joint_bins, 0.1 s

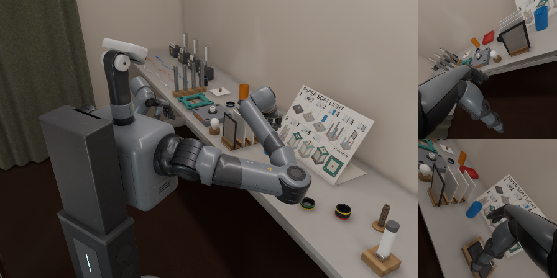R joints 32 75 -21 129 58 -82 53, 550 -252 211, 0 0 -100, 100 0 0, 96, tips 17 -13 122, 29 106 123, 6 107 125, -13 40 67. L joints 14 22 -11 143 14 -115 29, 457 207 170, 0 0 -100, -100 0 0, 96, tips 17 13 122, 29 -106 123, 6 -107 125, -18 -107 121. Torso joints 592. Base. Camera -591 -727 902, 72 47 -51, 55 -84 0

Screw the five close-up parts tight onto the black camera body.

125 130 132 128 131 132 122 255 128 128 128 128 128 128 128 128 128 128 128 128 128 128 128 129 128 128 128 255 128 128 128 128 128 128 128 128 128 128 128 128 128 128 128 128
